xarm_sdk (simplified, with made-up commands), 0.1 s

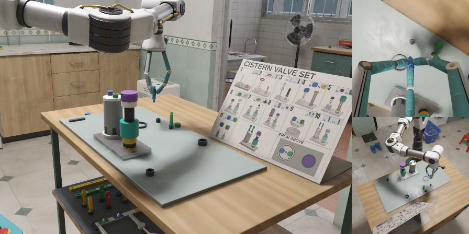R 519 -421 940, 0 0 -100, -28 -96 0, 8, tips 0 -10 199, 10 6 199, -8 4 199. Base. Camera -409 -1216 1240, 76 57 -31, 61 -80 3
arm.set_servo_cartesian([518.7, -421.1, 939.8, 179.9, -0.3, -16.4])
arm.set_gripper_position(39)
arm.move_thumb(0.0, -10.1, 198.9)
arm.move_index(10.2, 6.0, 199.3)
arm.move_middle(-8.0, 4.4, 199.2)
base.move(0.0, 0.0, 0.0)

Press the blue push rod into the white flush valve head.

arm.set_servo_cartesian([451.8, -419.6, 993.7, 179.9, 0.1, -16.4])
arm.set_gripper_position(0)
arm.move_thumb(0.0, -0.7, 195.9)
arm.move_index(-3.3, -3.0, 193.8)
arm.move_middle(4.5, -2.6, 193.7)
base.move(0.0, 0.1, 0.0)
